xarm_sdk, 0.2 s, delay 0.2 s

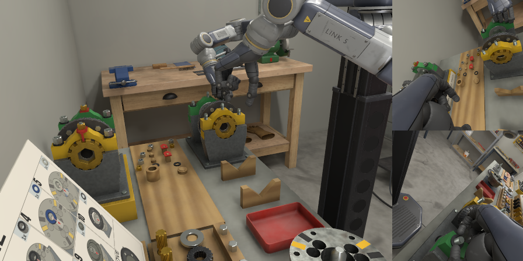R 322 -204 149, 0 1 -100, -22 97 1, 9, tips 18 30 107, 18 63 109, 7 44 65, -10 43 57, -22 41 52. L 439 200 290, 0 0 -100, -50 86 0, 28, tips 15 -17 124, 15 -76 125, 6 -44 74, -10 -40 66, -21 -39 60. Base. Camera 720 835 505, -25 -89 -39, -96 29 -5
right.set_servo_cartesian([322.1, -204.1, 149.0, 179.4, 0.0, -167.1])
right.set_gripper_position(81)
right.move_thumb(17.6, 29.6, 106.6)
right.move_index(18.0, 63.1, 108.7)
right.move_middle(6.5, 44.3, 64.7)
right.move_ring(-10.1, 42.7, 57.3)
right.move_little(-21.6, 40.7, 52.3)
left.set_servo_cartesian([438.6, 200.1, 290.3, 179.7, 0.0, -149.8])
left.set_gripper_position(246)
left.move_thumb(15.4, -17.3, 124.1)
left.move_index(15.1, -76.4, 125.4)
left.move_middle(6.2, -43.8, 74.4)
left.move_ring(-9.7, -40.1, 66.0)
left.move_little(-21.2, -39.1, 59.6)
base.move(0.0, 0.0, 0.0)

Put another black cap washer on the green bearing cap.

right.set_servo_cartesian([322.0, -204.2, 149.2, 179.4, 0.1, -167.1])
right.set_gripper_position(110)
right.move_thumb(17.7, 26.5, 106.7)
right.move_index(18.1, 65.1, 108.7)
right.move_ring(-10.2, 43.0, 57.1)
right.move_little(-20.8, 39.8, 52.9)
left.set_servo_cartesian([438.5, 200.1, 290.3, 179.7, 0.0, -149.8])
left.set_gripper_position(242)
left.move_index(15.2, -75.9, 125.2)
left.move_middle(6.2, -43.9, 74.3)
left.move_little(-20.6, -39.3, 59.6)
